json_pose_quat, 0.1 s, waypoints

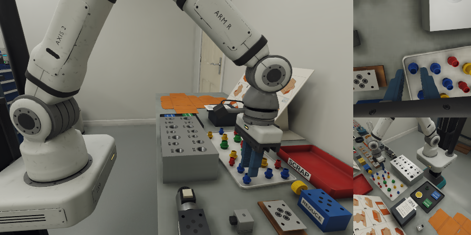R 559 -106 854, -1 0 -100, -3 100 0, 27. Base. Camera 350 -456 1114, 8 94 -34, 100 -8 1
{"arm": {"position": [0.559, -0.106, 0.854], "rotation": [0.004, 0.017, -1.000, -0.001], "gripper": 0.027}, "base": [0.000, 0.000, 0.000]}

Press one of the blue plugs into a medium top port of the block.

{"arm": {"position": [0.560, -0.103, 0.838], "rotation": [0.003, 0.014, -1.000, 0.000]}}
